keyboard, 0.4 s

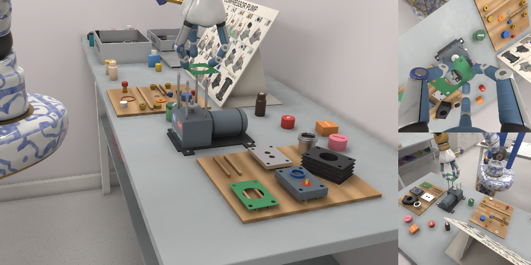R 2 211 880, -9 96 28, 70 -14 70, 44, tips 0 -33 146, 21 12 144, -26 19 147. Base. Camera 406, 1 40 92, 100 -3 0

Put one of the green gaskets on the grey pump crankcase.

> a14 f8 w17 i1 e1 j1 x15
